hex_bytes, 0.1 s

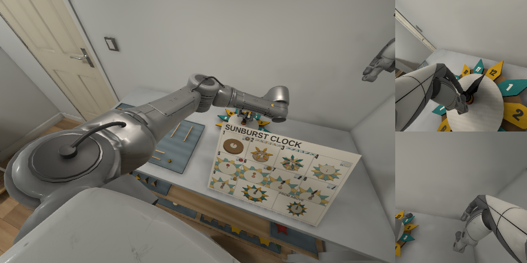R 511 222 421, -11 99 9, 66 0 75, 17, tips 16 28 122, 18 74 124, 7 47 80, -11 44 72. L 261 559 590, -1 100 0, 74 1 -67, 0, tips 18 -39 122, 19 -61 123, 7 -48 80, -11 -44 71. Base. Head 35 48. Camera 1485, 0 75 66, 100 0 0

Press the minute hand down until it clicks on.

800800800800800800D6B8008008008008008008008008008008008007FF802817800800800FA17FA81280E800800800800800800800800800800800800800800
